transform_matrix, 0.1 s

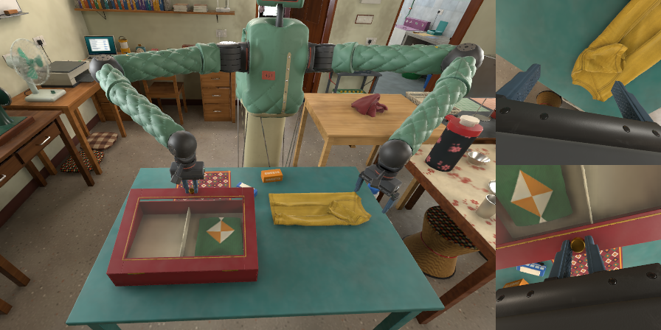R 694 -380 185, -4 1 -100, 0 -100 -1, 21. L 756 285 183, 0 0 -100, -88 -48 0, 110. Base. Camera 1324 -220 813, -77 6 -63, 5 100 3
right matrix: 0.999 -0.005 -0.036 0.694 -0.004 -1.000 0.008 -0.380 -0.036 -0.008 -0.999 0.185; gripper: 0.021
left matrix: 0.478 -0.878 0.000 0.756 -0.878 -0.478 -0.003 0.285 0.002 0.001 -1.000 0.183; gripper: 0.110
base: 0.000 0.000 0.000

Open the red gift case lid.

right matrix: 0.998 -0.005 -0.057 0.709 -0.004 -1.000 0.007 -0.379 -0.057 -0.007 -0.998 0.218; gripper: 0.000
left matrix: 0.478 -0.878 0.001 0.756 -0.878 -0.478 -0.005 0.285 0.005 0.001 -1.000 0.183
